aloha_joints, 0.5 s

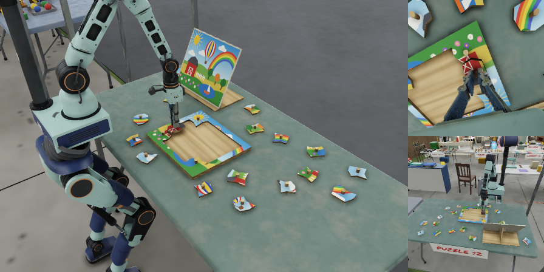R joints 12 31 -4 129 6 20 -11, 382 -94 58, 0 0 -100, 18 98 0, 12. Torso joints 329. Base. Camera -321 -1324 1019, 46 66 -59, 81 -59 -3
[0.205, 0.539, -0.066, 2.259, 0.108, 0.346, -0.184, 0.09, 0.329, 0.000, 0.000, 0.000]

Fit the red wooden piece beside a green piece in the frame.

[0.208, 0.552, -0.062, 2.259, 0.110, 0.330, -0.186, 0.00, 0.329, 0.000, 0.000, 0.000]
